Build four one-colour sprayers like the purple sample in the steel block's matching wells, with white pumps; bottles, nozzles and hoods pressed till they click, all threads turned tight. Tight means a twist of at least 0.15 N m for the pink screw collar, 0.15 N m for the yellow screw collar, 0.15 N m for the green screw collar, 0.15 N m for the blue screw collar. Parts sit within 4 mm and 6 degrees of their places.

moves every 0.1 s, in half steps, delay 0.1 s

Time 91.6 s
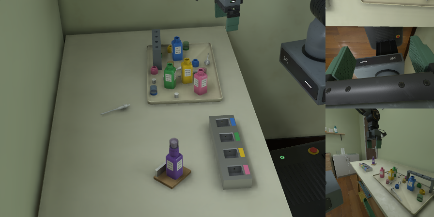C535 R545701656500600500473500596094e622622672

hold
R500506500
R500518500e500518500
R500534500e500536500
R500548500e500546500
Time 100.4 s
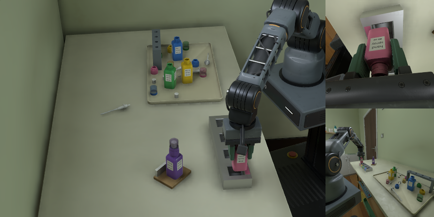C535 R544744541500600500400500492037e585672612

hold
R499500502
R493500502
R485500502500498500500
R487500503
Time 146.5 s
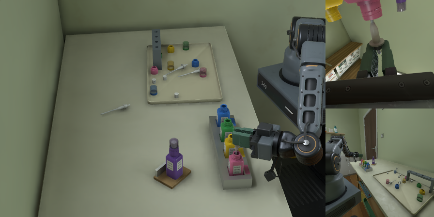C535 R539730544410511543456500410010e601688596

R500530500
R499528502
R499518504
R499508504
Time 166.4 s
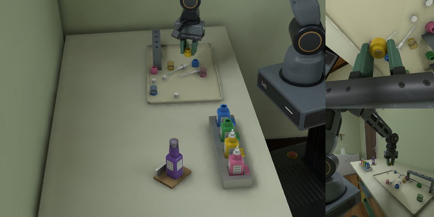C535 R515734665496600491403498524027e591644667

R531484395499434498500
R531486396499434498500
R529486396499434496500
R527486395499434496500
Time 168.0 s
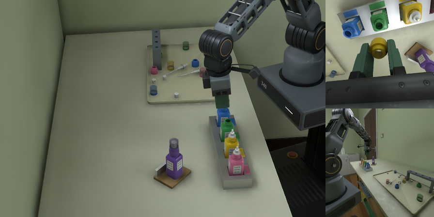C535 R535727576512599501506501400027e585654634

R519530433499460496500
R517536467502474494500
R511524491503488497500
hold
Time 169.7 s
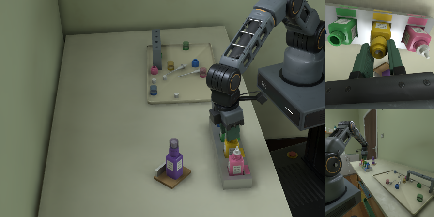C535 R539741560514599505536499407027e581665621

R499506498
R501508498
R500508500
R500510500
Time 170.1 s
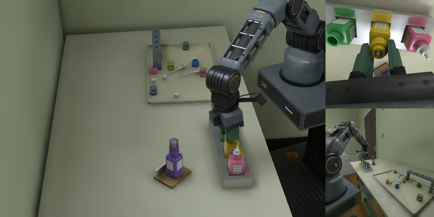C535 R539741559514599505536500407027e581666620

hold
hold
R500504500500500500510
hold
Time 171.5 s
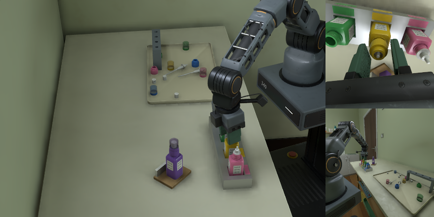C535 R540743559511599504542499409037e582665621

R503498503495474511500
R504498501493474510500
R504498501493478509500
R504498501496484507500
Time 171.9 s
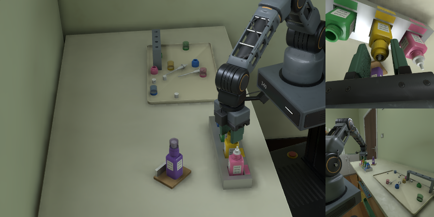C535 R540742560503600501558499418037e584662623

R502500501499492504500
R500500500499496502500
hold
hold
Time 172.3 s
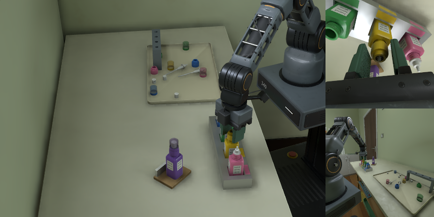C535 R541742560500600500563500422037e586660624

R500500500500538500500
R500500500500574500500
R500500500500590500500
R499500502500590500500
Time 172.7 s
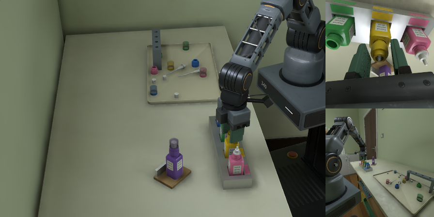C535 R541742560500600500533500406037e586660624

R499500502500590500500
R500500500499590502500
R500500500499590502500
R500500500500584500500
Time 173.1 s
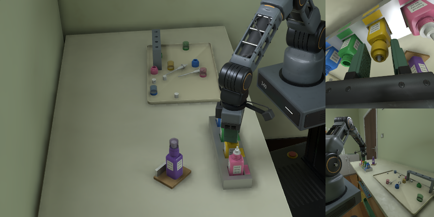C535 R541742560500600500468500405037e586660624

R500498500500554500500
R500500500500522500500
hold
R500500500500500500483
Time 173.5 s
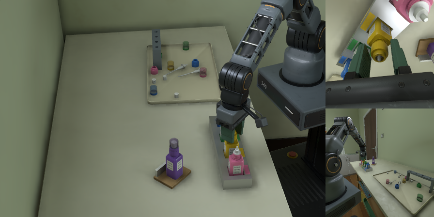C535 R541742560500600500439500421037e586660624

hold
hold
hold
hold
hold
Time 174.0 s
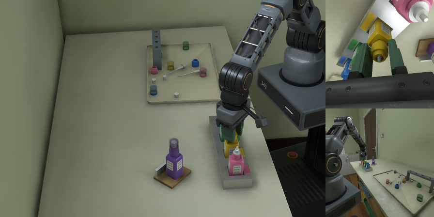C535 R541742560500600500439500421028e586660624

R500500500500506500500
R500500500500544500493
R500500500500586500500
R500500500500606500500
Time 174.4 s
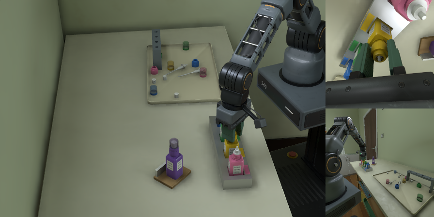C535 R541742560500600500430500429027e586660624

R500500500500610500500
R498500499499612502500
R498500499499612502500
R498500499499610502500
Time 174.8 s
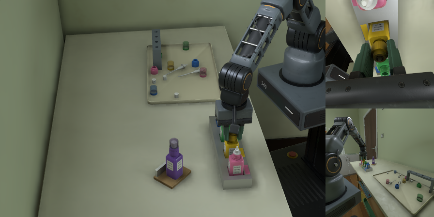C535 R541742560500600500400500500027e586660624

R498500499499610502500
R498500499499610502500
R498500499499612502500
R500500500499612502500
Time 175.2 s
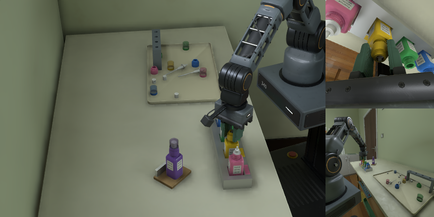C535 R541742560500600500431500572027e586660624

R500500500499610502500
R498500499499610502500
R498500499500612500500
R498500499500612500500
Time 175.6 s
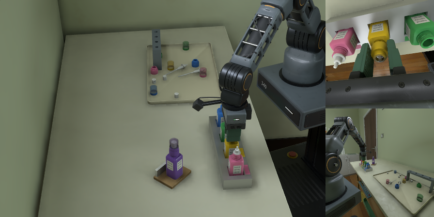C535 R541742560500600500504500600027e586660624

R500500500499610502500
R500500500499610502500
R498500499499612502500
R498500499500612500500
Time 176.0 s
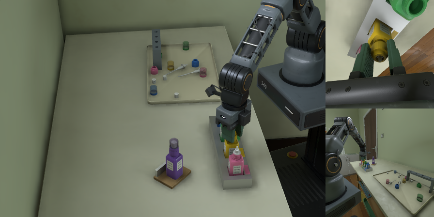C535 R541743560500600500575500566027e586660624

R498500499499610502500
R500500500499610502500
R500500500499604502500
R498500499499566502500
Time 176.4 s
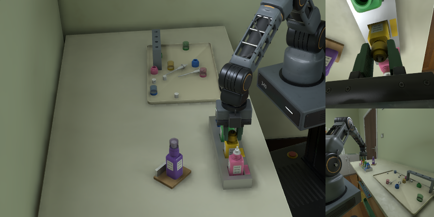C535 R541743560500600500600500491027e586661624

R498500499499526502500
hold
hold
R500500500500498500510
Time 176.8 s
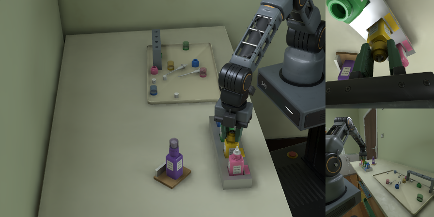C535 R541743560500600500593500462027e586661624

hold
hold
hold
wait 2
R499500502500494500500
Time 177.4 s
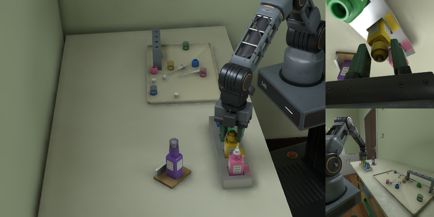C535 R541743560500600500593500462037e586660624

R499500502500456500500
R500500500500414500500
R500500500500392500500
R500500500500390500500
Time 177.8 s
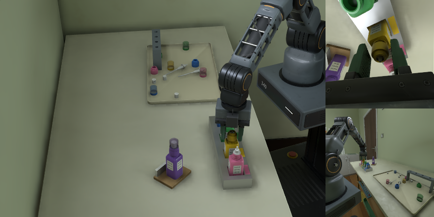C535 R541743560500600500600500493037e586660624

R500500500500390500500
R500500500500388500500
R500500500500388500500
R500500500501390498500
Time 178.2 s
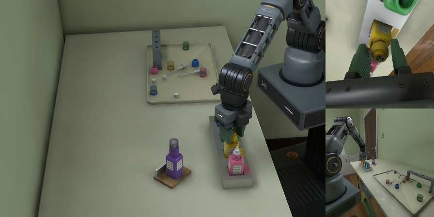C535 R541743560500600500574500567037e586660624

R500500500502390499500
R498500499500390500500
R500500500500388500500
R499500502500388500500
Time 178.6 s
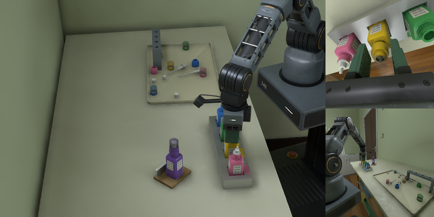C535 R541743560500600500503500600037e586661624

R500500500500388500500
R500500500500390500500
R500500500501390498500
R500500500502390499500
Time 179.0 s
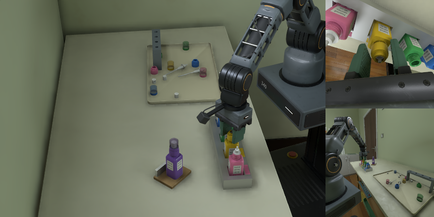C535 R541743560500600500429500571037e586660624

R500500500500390500500
R500500500500388500500
R499498502500388500500
R500500500500390500500
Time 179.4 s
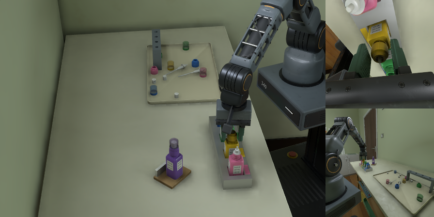C535 R541743560500600500400500498037e586661624

R500500500500390500500
R500500500500396500500
R500500500500434500500
R500500500500474500500
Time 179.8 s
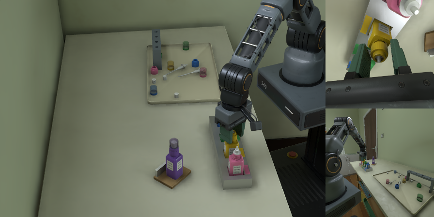C535 R541743560500600500431500427037e586660624

hold
R500500500500500500483
hold
hold
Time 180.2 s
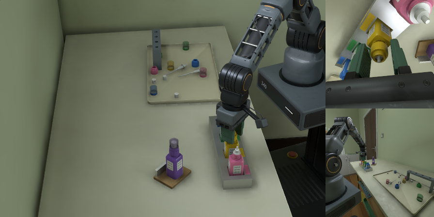C535 R541743560500600500440500420037e586660624

hold
hold
hold
R500500500500508500492
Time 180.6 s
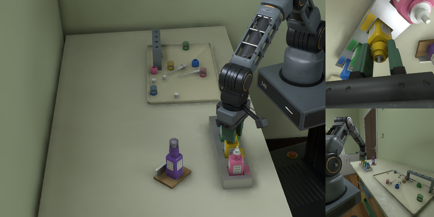C535 R541743560500600500440500420027e586660624

R500500500500546500500
R500500500500586500500
R500500500500606500500
R500500500500610500500
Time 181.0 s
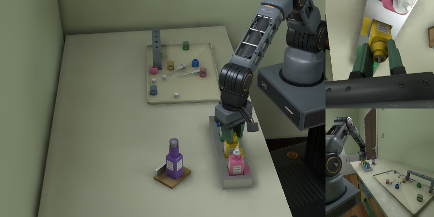C535 R541743560500600500413500451027e586660624

R500500500500612500500
R498500499500612500500
R498500499500610500500
R500500500499610502500
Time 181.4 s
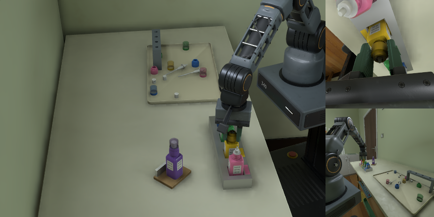C535 R541743560500600500404500529027e586661624

R500500500499612502500
R498500499499612502500
R498500499500610500500
R498500499500610500500
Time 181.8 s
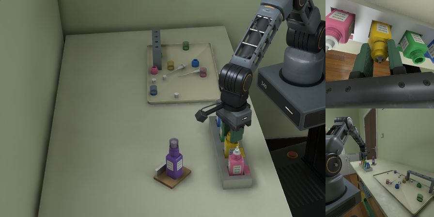C535 R541743560500600500455500589027e586661624

R498500499499612502500
R500500500499612502500
R500500500499610502500
R498500499500610500500
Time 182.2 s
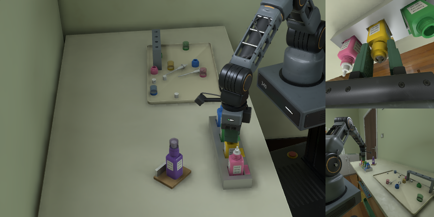C535 R541743560500600500534500594027e586661624

R498500499500610500500
R500500500500612500500
R500500500500612500500
R500500500499610502500
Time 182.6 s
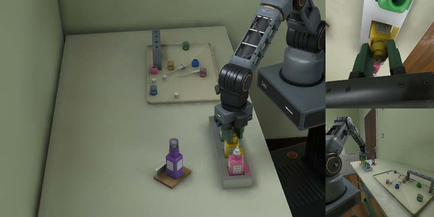C535 R541743560500600500591500540027e586661624

R500500500499610502500
R498500499500604500500
R498500499500566500500
R500500500500526500500
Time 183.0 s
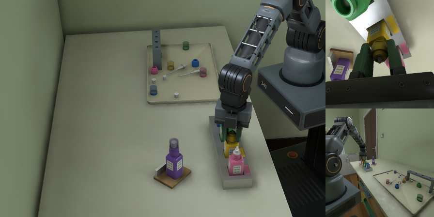C535 R541743560500600500594500467027e586661623

hold
hold
R500500500500500500510
hold
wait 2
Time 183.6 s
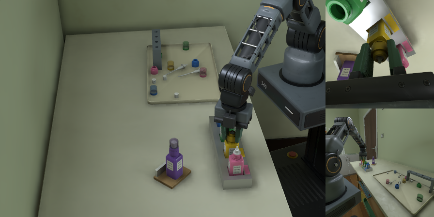C535 R541743560500600500593500462027e586661624

hold
hold
R499500502500492500500
R499500502500454500500
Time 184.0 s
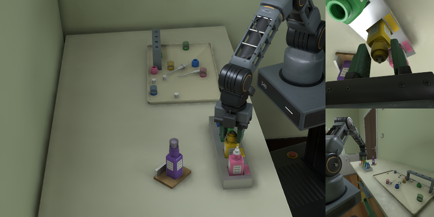C535 R541743560500600500593500462037e586661624

R500498500500412500500
R500498500500390500500
R500500500500388500500
R500500500500388500500
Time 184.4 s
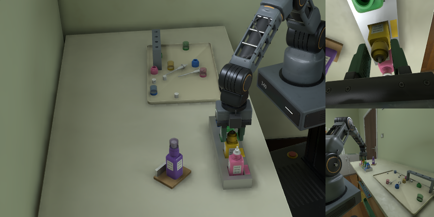C535 R541743560500600500599500514037e586661624

R500500500500386500500
R500500500500386500500
R500500500500388500500
R498500499502388499500
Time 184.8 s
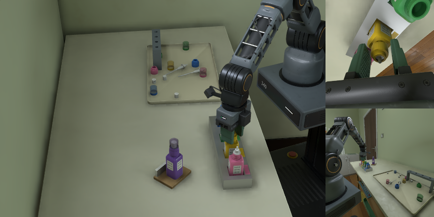C535 R541743560500600500557500582037e586660624

R500500500502388499500
R500500500500386500500
R500500500498386499500
R499500502500388500500
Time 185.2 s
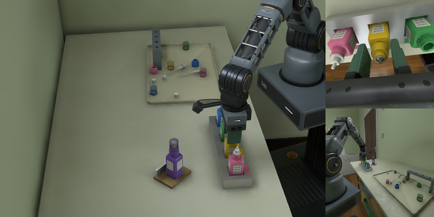C535 R541743560500600500478500598037e586661623

R499500502502388499500
R500498500501386498500
R500500500500386500500
R500500500500388500500
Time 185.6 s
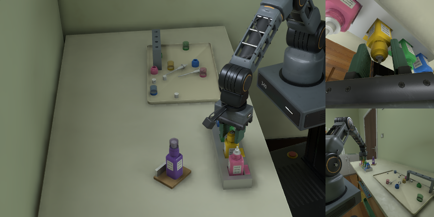C535 R541743560500600500414500550037e586661623

R500500500500388500500
R500500500500388500500
R500500500500386500500
R500500500501386498500
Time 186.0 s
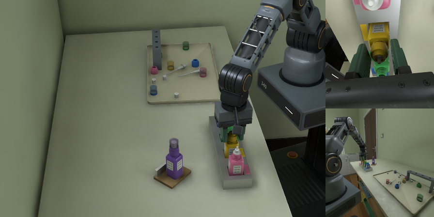C535 R541743560500600500404500471037e586661624

R500500500501388498500
R500500500500388500500
R500500500500386500500
R500500500500386500500
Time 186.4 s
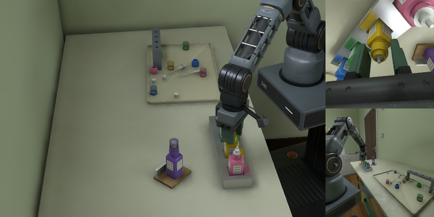C535 R541743560500600500456500410037e586661624

R500500500500388500500
R500498500500388500500
R500500500500394500500
R500500500500432500500
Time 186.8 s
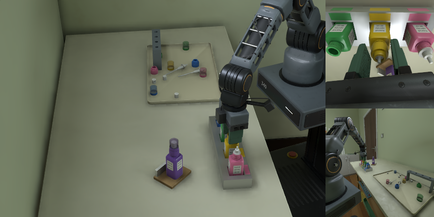C535 R541743560500600500536500407037e586661623

hold
hold
R499500502500500500483
hold
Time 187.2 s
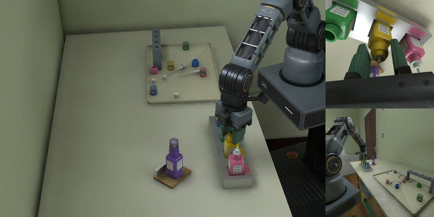C535 R541743560500600500562500422037e586661623

hold
hold
hold
hold
